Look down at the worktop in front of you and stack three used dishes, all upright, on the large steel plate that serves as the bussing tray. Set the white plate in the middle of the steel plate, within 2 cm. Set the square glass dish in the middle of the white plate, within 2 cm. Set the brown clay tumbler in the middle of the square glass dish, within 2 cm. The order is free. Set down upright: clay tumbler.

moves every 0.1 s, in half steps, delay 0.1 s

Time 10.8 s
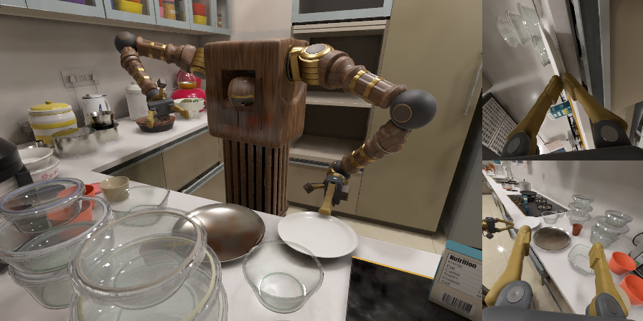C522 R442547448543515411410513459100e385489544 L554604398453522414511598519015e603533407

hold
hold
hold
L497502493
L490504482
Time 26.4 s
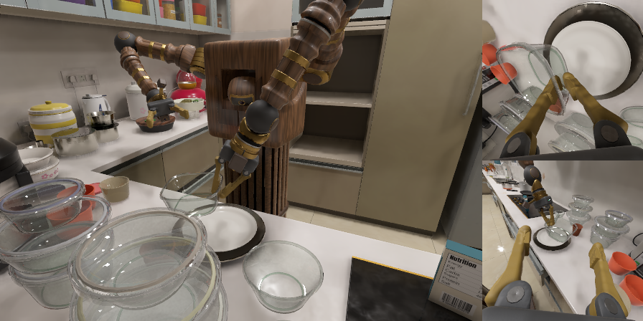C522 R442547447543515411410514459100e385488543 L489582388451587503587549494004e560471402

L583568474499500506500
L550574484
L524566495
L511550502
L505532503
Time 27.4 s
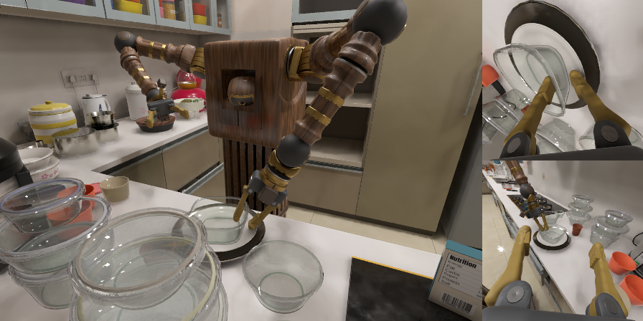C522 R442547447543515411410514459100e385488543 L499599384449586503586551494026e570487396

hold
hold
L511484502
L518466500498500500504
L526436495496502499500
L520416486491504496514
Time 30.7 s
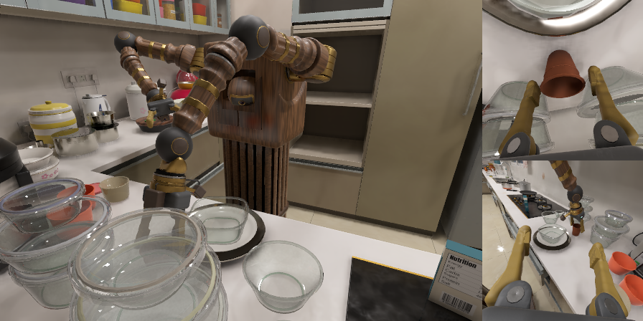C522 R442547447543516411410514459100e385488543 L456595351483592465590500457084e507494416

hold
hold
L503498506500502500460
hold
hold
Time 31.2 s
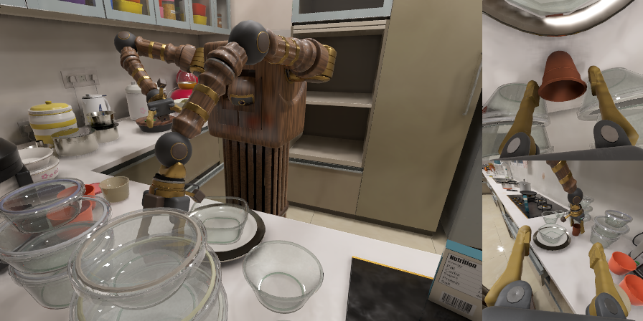C522 R442547447543515411410513459100e385488543 L456596351483592465590500456078e507495416

L502496508
hold
hold
hold
hold
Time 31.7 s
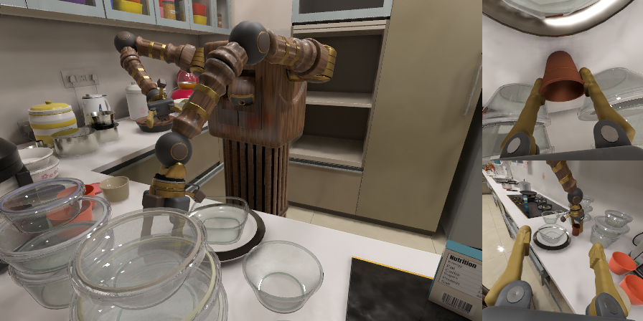C522 R442547447543515411410514459100e385488543 L456596351483592465590500456057e507494416

L503494506
L503482506
L503466506
L501442506
L501420506
L501406506
L503402506
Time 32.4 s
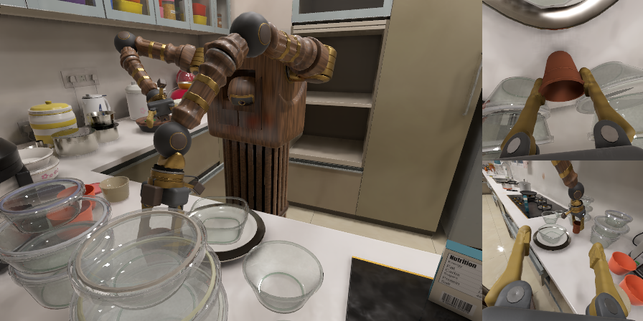C522 R442547447543515411410514459100e385488543 L456588351483592465590500456057e509486417

L503414506
L503432506
L503458506
hold
hold
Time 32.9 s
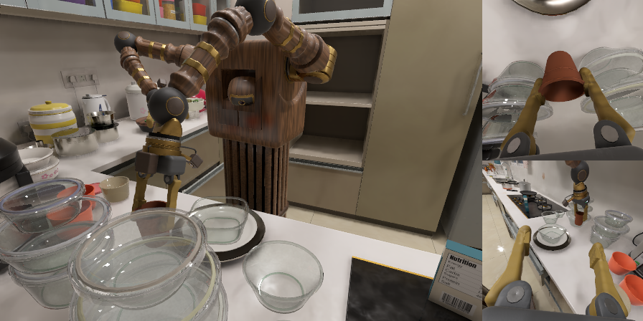C522 R442547447543515411410514459100e385488543 L456574351483592465590500456057e511478419

hold
hold
L514496520498504500500
L527496535498510502500
L549498562498520500500
R503498506 L565498583500528500500
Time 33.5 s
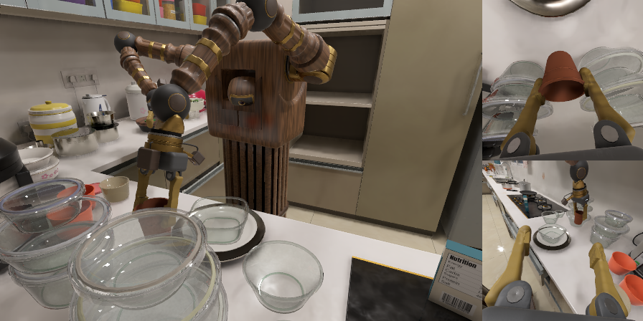C522 R442547447543515411410514459100e385488543 L458574354482592465588500453057e513473420

L581498602500534500500
L589498613502538500500
L595500622502540500500
L593508621502540500500
L577536601502532500500
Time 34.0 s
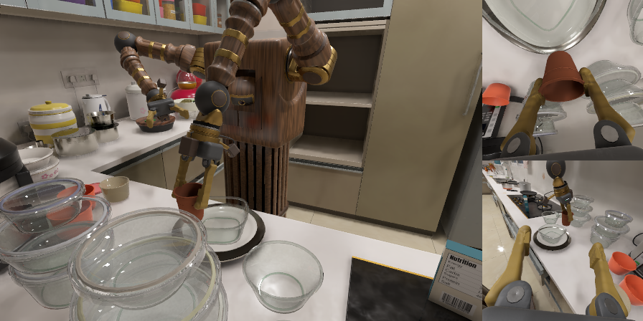C522 R442547448543515411410514458100e385488544 L475574373474592470575500434057e522459424

L555566575502524500500
L531586545
L517588523
L506572511
L503554507
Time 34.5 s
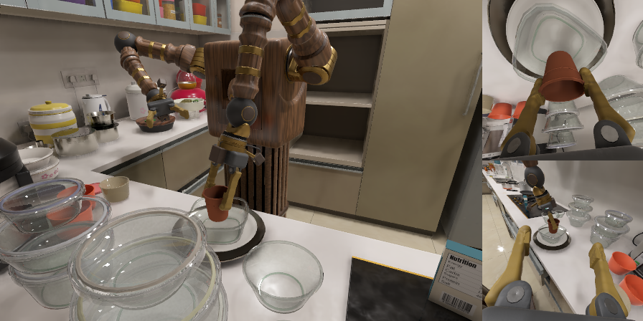C522 R442547447543515411410514459100e385488544 L483587384470592475566501425057e518465422

L501532506
L501518506498500500515
L501508504
hold
hold
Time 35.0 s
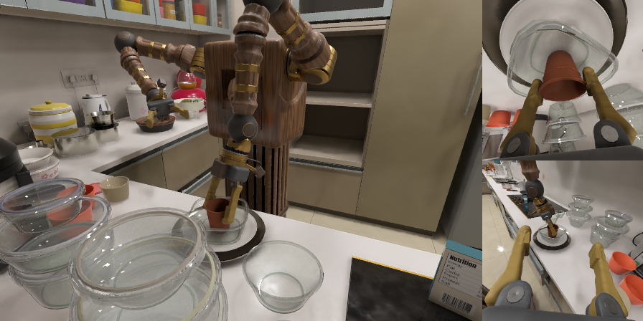C522 R442547448543515411410513459100e385488544 L483593384470592474566500425072e515469421

hold
hold
L506486509
L511470512
L518444521
L526426530500502500528
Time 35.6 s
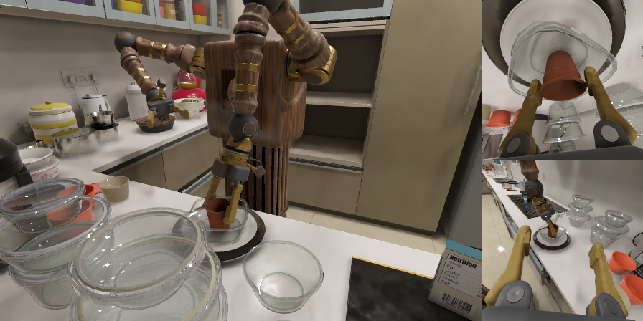C522 R442547447543515411410514459100e385488544 L484591385470592474566500425072e516466422

L537410542
L545404554
L551406561
L549416562
L541434553
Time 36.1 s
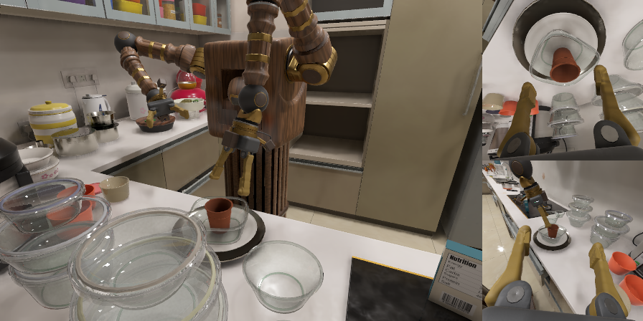C522 R442547448543515411410514459100e385488544 L492574393470592474566500424100e527449433

L530452541502500500500
L519472527
hold
hold
hold
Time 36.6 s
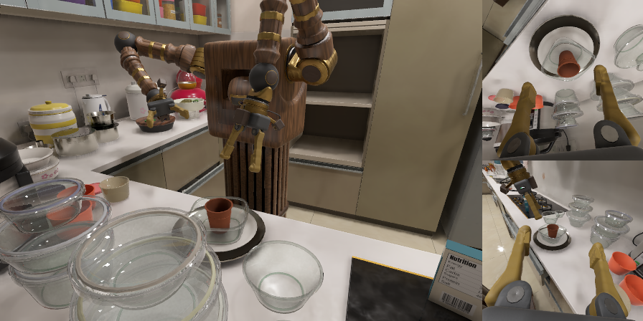C522 R442547448543515411410513459100e385488544 L497566399470592474566500424100e532443438

hold
hold
hold
hold
hold
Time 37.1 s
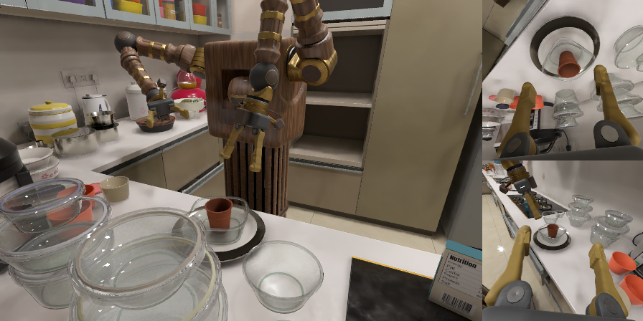C522 R442547448543515411410514459100e385488544 L497566399470592475566500424100e532443438

hold
hold
hold
hold
hold
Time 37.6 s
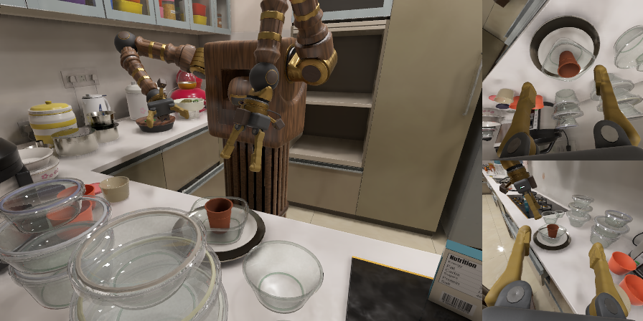C522 R442547448543515411410513459100e385488544 L497566399470592475566500424100e532443437

done
